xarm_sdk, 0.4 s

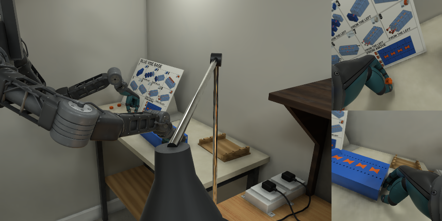R 632 -145 28, -7 37 -93, 98 19 0, 20, tips 15 29 124, 24 64 125, 6 64 125, -10 40 66. L 575 303 35, -7 -15 -99, -89 -45 13, 9, tips 15 -29 124, 15 -62 126, 6 -44 69, -10 -42 60. Base. Camera 271 -1178 595, 29 89 -34, 95 -31 0
right.set_servo_cartesian([631.6, -144.8, 27.8, -180.0, -21.9, 101.1])
right.set_gripper_position(180)
right.move_thumb(14.8, 29.1, 124.1)
right.move_index(24.0, 64.5, 125.2)
right.move_middle(6.4, 64.3, 125.2)
right.move_ring(-10.2, 40.2, 65.7)
left.set_servo_cartesian([575.0, 302.5, 34.6, 172.3, -5.8, -62.5])
left.set_gripper_position(77)
left.move_thumb(14.9, -29.2, 124.1)
left.move_index(15.3, -61.5, 125.6)
left.move_middle(6.2, -44.3, 68.6)
left.move_ring(-10.1, -41.6, 60.0)
base.move(0.0, 0.0, 0.0)

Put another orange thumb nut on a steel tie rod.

right.set_servo_cartesian([631.6, -144.4, 27.5, -180.0, -21.9, 101.1])
right.set_gripper_position(184)
right.move_thumb(14.5, 28.9, 124.0)
right.move_index(24.0, 64.6, 125.3)
right.move_middle(6.4, 65.0, 125.2)
right.move_ring(-10.1, 40.2, 65.2)
left.set_servo_cartesian([588.2, 188.2, 36.8, 168.1, -34.6, -66.2])
left.set_gripper_position(0)
left.move_thumb(15.6, -36.8, 122.1)
left.move_index(16.5, -53.8, 123.6)
left.move_middle(6.2, -44.3, 65.1)
left.move_ring(-10.1, -42.6, 57.5)
base.move(0.1, 0.1, 0.0)
